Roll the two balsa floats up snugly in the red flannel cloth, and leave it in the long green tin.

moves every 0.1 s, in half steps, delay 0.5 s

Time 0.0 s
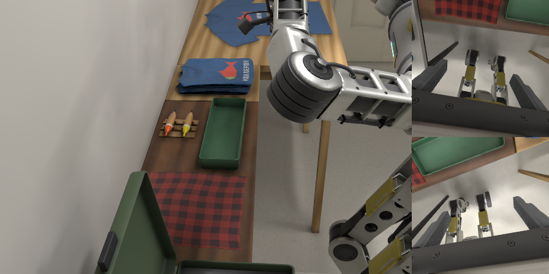C534 R542634559500600500522500598110e585590616 L537625491500600500522500597110e532586420

hold
B500500505
B500500517
B500500533
R499500497 L499500497 B500500548
B500500559
R499500497 L501500498 B500500566
B500500570
B500500569
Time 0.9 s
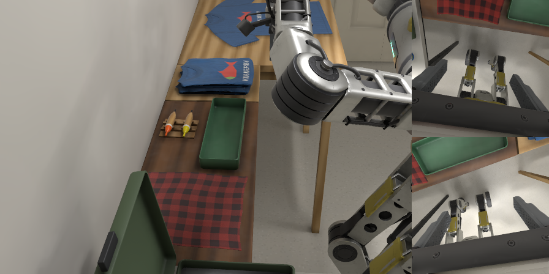C534 R540634556500600500519500598110e582590615 L537625488500600500519500598110e534586418

B500500563
B500500553
B500500540
B500500524
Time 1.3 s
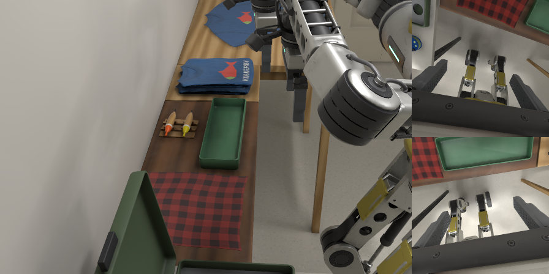C534 R530634540500600500501500600110e563590607 L540625473500600500501500600110e548586405

R501500503 L499500502
R500500504
hold
hold
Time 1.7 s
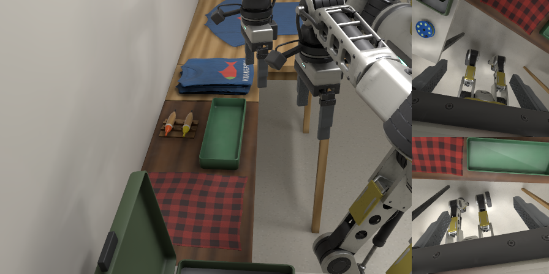C534 R524634523500600500483500599110e544590593 L546625458500600500483500599110e567586392

hold
R500502500 L500502500
R500512500e500512500 L500512500e500512500
R500526500e500526500 L500526500e500528500
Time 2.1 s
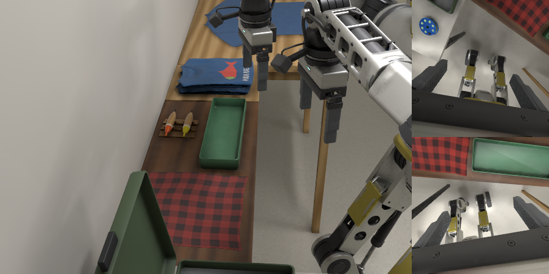C534 R524634521500600500480500598110e540590590 L547625457500600500481500598110e572586390

R500542500e500540500 L500540500e500540500
R500550500e499546502 L500550500e500546500
R500552500e499548502 L500554500e499548497
R500544500e500544500 L500544500e500542500
R500542500e500542500 L500542500e500542500
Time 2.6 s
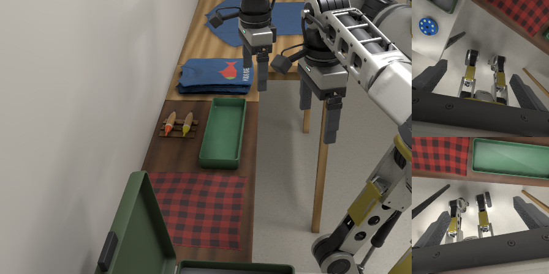C534 R524635521500600500480500598110e540591590 L547627457500600500481500598110e571587390

R500542500e500542500 L500542500e500542500
R500542500e500542500 L500542500e500542500
R500534500e500538500 L500534500e502538501
R500520500e501528498 L500520500e502528501
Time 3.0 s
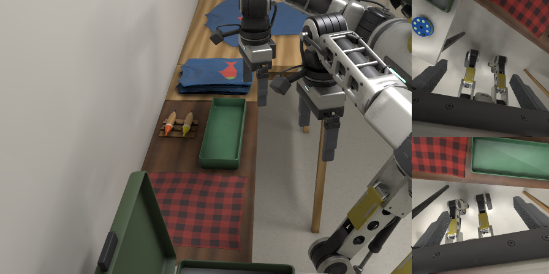C534 R524645521500600500480500598110e540600591 L547637457500600500481500598110e571596390

hold
hold
R500500500
hold
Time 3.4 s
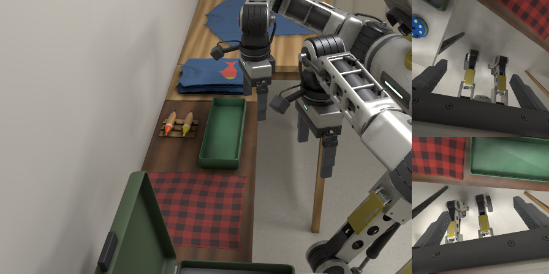C534 R524654521500600500480500598110e540610591 L547646457500600500481500598110e571605390

hold
R492504509499510502460 L505492480
R483510518499522502460 L509482457
R476514526496530502460 L513474436
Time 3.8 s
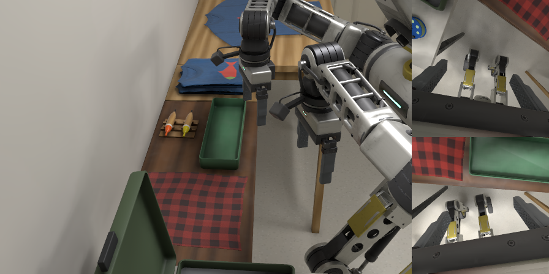C534 R524656521500600500480500598110e540613590 L547648457500600500481500598110e572609390

R472516530496536502460 L516470424e562498455
R471516532496538502500 L518466416e573492456
R471516532498538503500 L519464414e575492462
R472516530497540505500 L518466416e569498468
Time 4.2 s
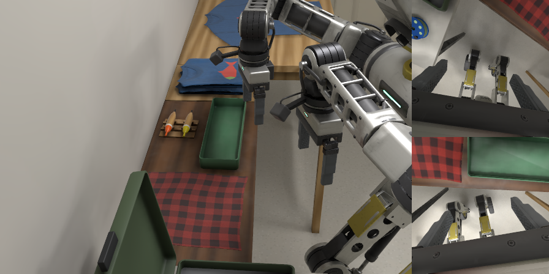C534 R523657522499600499485500599087e540613591 L547647454500600500481500598110e573609389

R473516531495540504500 L516468419e562500475
R474516529496538502500 L513474436e551498483
R473514528498538503500 L509482455e534500489
R473514528498538503500 L505490475
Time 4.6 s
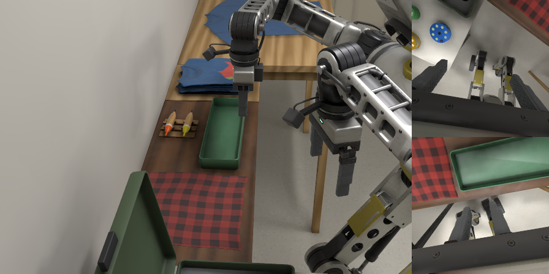C534 R517660529497600497512503599032e543616596 L551640437500600500481500598110e585609380

R473514528495540504500
R473514528495540504500
R475514527498538503500
R475514527498538503500
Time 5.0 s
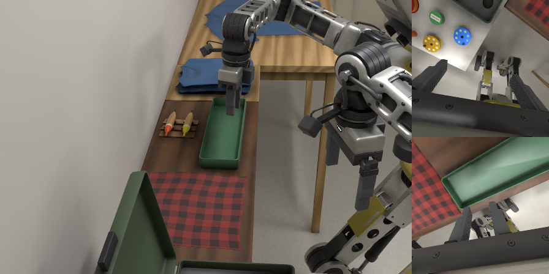C534 R511664535494600496540506591032e546619601 L554634422500600501481499598110e599609374

R474514529497538505500
R474514529495538504500
R474514529496540502500
R474514529496540502500
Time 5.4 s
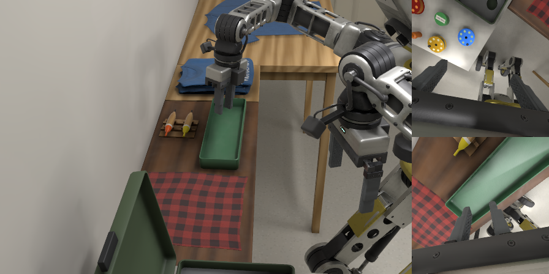C534 R505667541490599496565510576032e549621604 L554633420500600500481500598110e601609373

R473514528497538505500e508500507
R472514530497538505500
R473514531498538503500
R473516531496538502500
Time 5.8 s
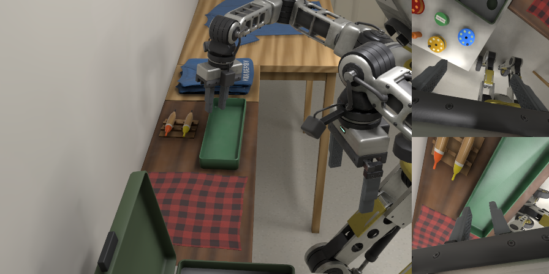C534 R500670547486599497583514554032e551623606 L554633420500600500481500598110e601609373

R472516533495538504500
R470516533495540504500
R471516532498538503500
R475514527498530503500
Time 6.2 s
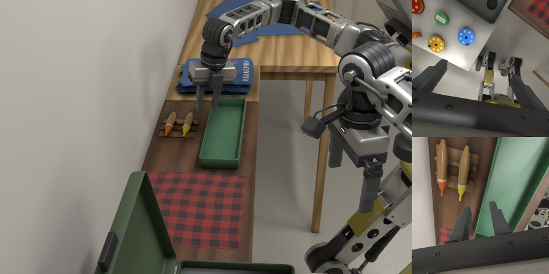C534 R494673554483598499595517527032e552624607 L554633420500600500481500598110e601609373

R484510521499522502500
R491504511499512502500
hold
R500500500500500500500
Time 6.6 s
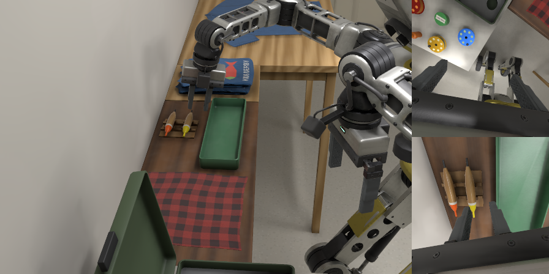C534 R488676561480598501598520498032e553625608 L554633420500600500481500598110e601609373

hold
R500500500501500503500
R499504497501500510500
R500510496504498518500
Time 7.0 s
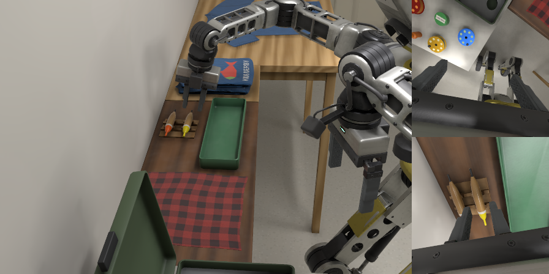C534 R485678565480598503597521484032e552626608 L554633420500600500481500598110e601609373

R498516495505498524500
R496520495504498525500
R492528498501500519500
R486538501500500509500
R483542502501500503500
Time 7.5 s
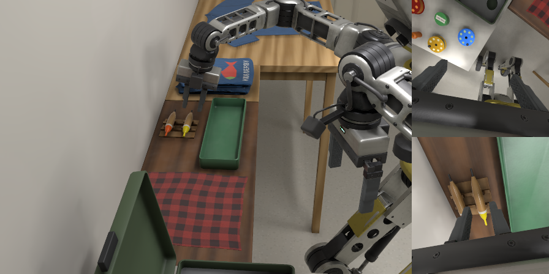C534 R485678564476597504596524484032e553626608 L554633420500600500481500598110e601609373

R483538502
R490522501
R497508501
hold
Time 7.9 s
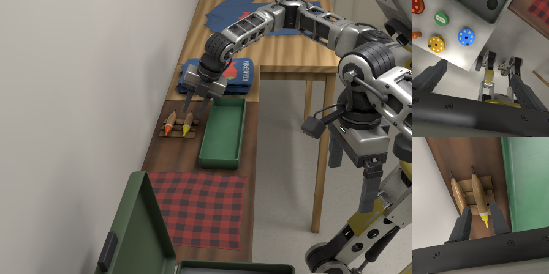C534 R484683563461592506591540486032e556629611 L554633420500600500481500598110e601609373

R500500500500500500496
hold
hold
R500500500500500500496
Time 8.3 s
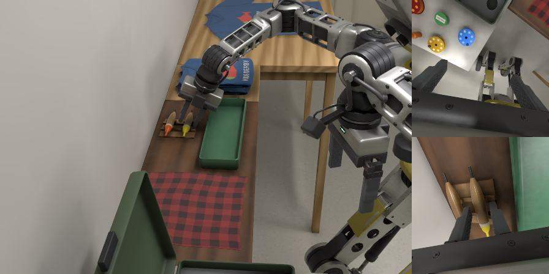C534 R480690564460591506590541486032e554631610 L554633420500600500481500598110e601609373

hold
R500500500500500500496
hold
R500500500500500500496
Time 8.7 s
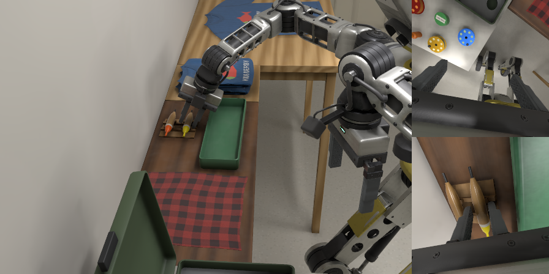C534 R480690564460591506590541486028e554631610 L554633420500600500481500598110e601609373

hold
hold
R500496500500500500506e502492501
R501474498e502488501
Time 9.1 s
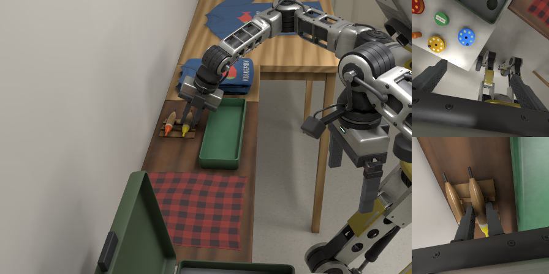C534 R480690564460591506590541486020e554631610 L554633420500600500481500598110e601609373

R501450494e499482497
R504440477499500497500
R508444454499500493500
R509464427500500488500
R514488407499500486500
R515502396497500485500
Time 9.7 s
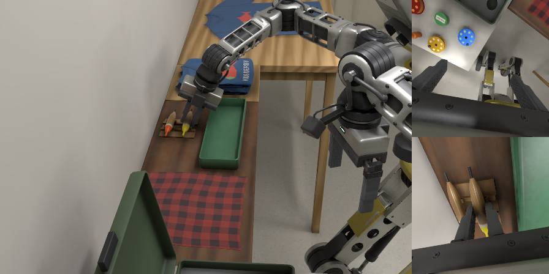C534 R480688564460591506590541486019e555630610 L554633420500600500481500598110e601609373

R516504394497498485500
R517504393497498485500e449486428
R517504393496500486500e454486423
R516504394496500486500
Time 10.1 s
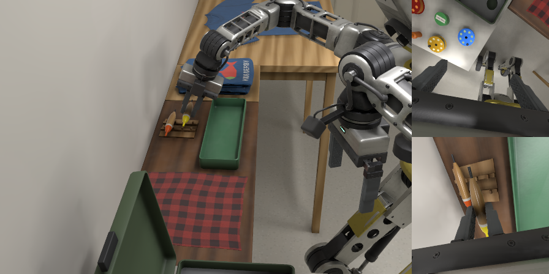C534 R482677555464593506592536486019e550625605 L554633420500600500481500598110e601609374

R518504395497498485500
R518502395497498485500
R516502394497500485500
R516504394497500485500
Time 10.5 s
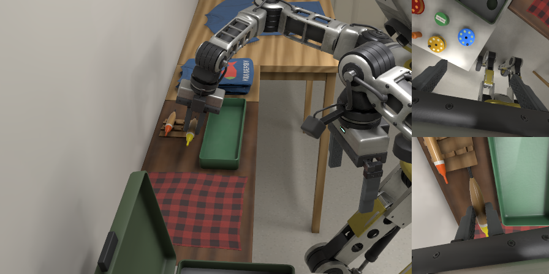C534 R485678532475597504596525486019e537622590 L554633420500600500481500598110e600609374

R517506397499500486500
R516514406498500487500
R513526420497498489500
R508546449
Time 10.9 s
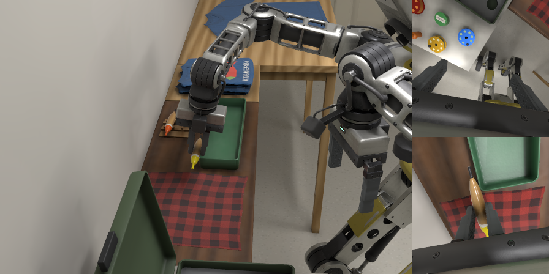C534 R489679509486599502598514486019e529622572 L554633420500600500481500598110e601609374

R503558479498500499500
R500552496
R500538500
R500520500
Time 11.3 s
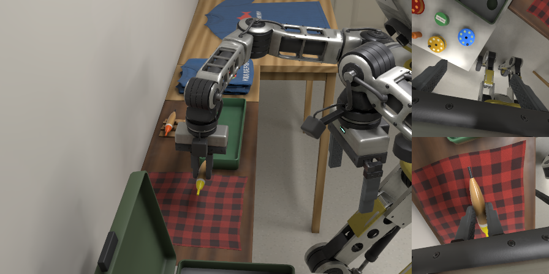C534 R492680487497600501599503486019e525624551 L554633420500600500481500598110e601609374

R500508500
hold
hold
R500500500500500500510
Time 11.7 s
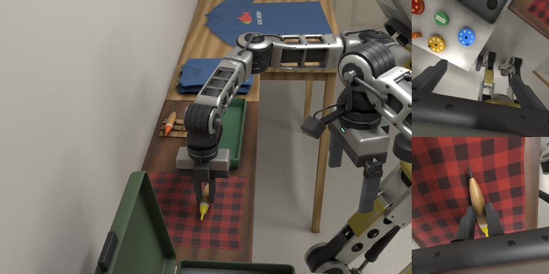C534 R493691480500600500599500486019e525630545 L554633420500600500481500598110e601609374

R500500500500500500507
hold
hold
R500496500
R500478500
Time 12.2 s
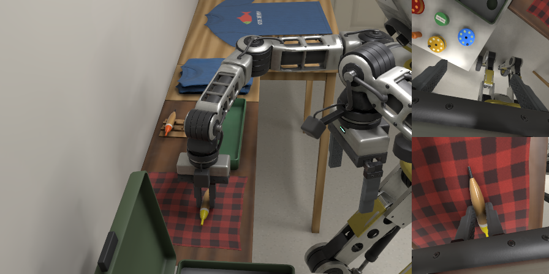C534 R493693480500600500599500486019e524631545 L554633420500600500481500598110e601609373

R499456502
R497438505 L500500500
R495432513500500500506
R489448540501500503500
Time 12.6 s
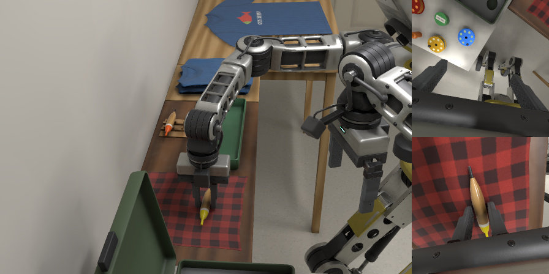C534 R493693480500600500599500486026e524631545 L554633420500600500481500598110e601609373

R482470573501500507500
R476488595502502508500e507482585
R473498604502502508500
R473502604501500510500
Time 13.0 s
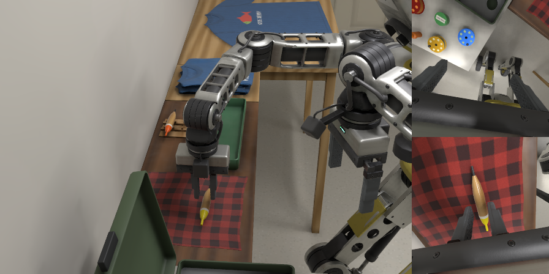C534 R493685481500600500599500486026e525627545 L554633420500600500481500598110e601609373

R472504606501500510500
R472502606501500510500
R472502606501502510500
R472502606504502509500
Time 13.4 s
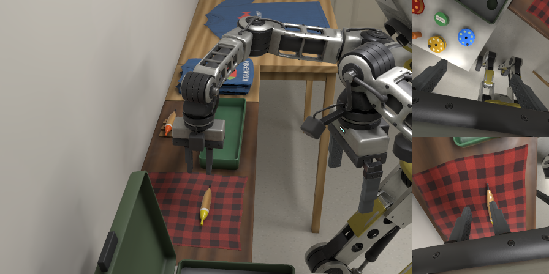C534 R489677494495600501599505486032e526622558 L554633420500600500481500598110e601609373

R472502606504500509500
R472500606501500510500
R474500607501500510500
R474502607501502510500e538500551
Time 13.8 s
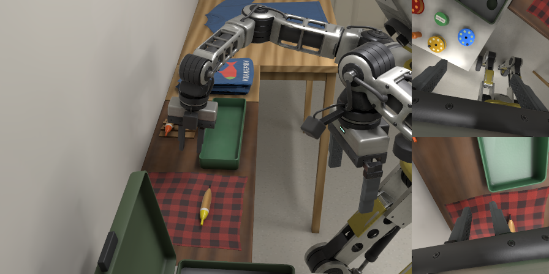C534 R484678517488599501598512486032e530622576 L554633420500600500481500598110e601609373

R472502602501502510500e538504547
R479500582502500508500e529510535
R486502561502500505500e521504523
R491500532e508502509
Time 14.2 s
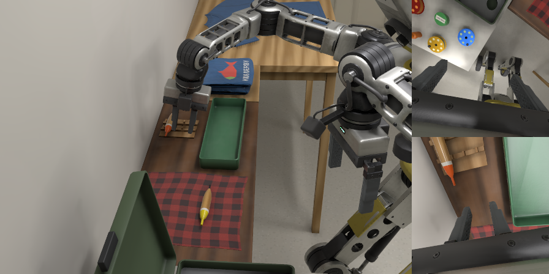C534 R478678540481598503597520485032e538624591 L554633420500600500481500598110e601609373

R497498510
R500500500
hold
R500504500
